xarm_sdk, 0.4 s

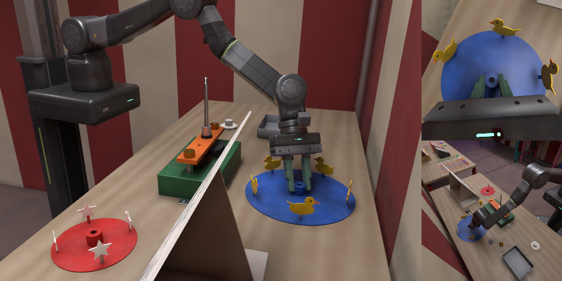R 832 -177 21, 26 -39 -88, -83 -56 0, 28. Base. Camera 959 -911 426, -40 83 -38, 90 43 -1
arm.set_servo_cartesian([832.1, -177.3, 20.6, 179.9, -28.2, -56.2])
arm.set_gripper_position(219)
base.move(0.0, 0.0, 0.0)

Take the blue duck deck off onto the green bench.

arm.set_servo_cartesian([832.0, -177.0, 19.7, 179.9, -28.2, -56.2])
arm.set_gripper_position(411)
